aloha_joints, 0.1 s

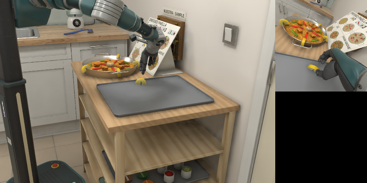R joints 37 84 -62 92 125 -48 -61, 422 -368 77, -14 12 -98, 65 76 0, 26, tips 15 26 125, 24 67 125, 6 68 125, -10 40 66, -22 39 59. Torso joints 804. Base. Camera -541 -1327 519, 64 66 -38, 72 -69 1
[0.644, 1.458, -1.090, 1.613, 2.175, -0.841, -1.057, 0.27, 0.015, 0.026, 0.125, 0.024, 0.067, 0.125, 0.006, 0.068, 0.125, -0.010, 0.040, 0.066, -0.022, 0.039, 0.059, 0.804, 0.000, 0.000, 0.000]

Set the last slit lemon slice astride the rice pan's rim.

[0.633, 1.448, -1.095, 1.606, 2.176, -0.828, -1.068, 0.28, 0.015, 0.026, 0.125, 0.024, 0.067, 0.125, 0.006, 0.067, 0.125, -0.010, 0.040, 0.066, -0.022, 0.039, 0.059, 0.804, 0.000, 0.000, 0.000]
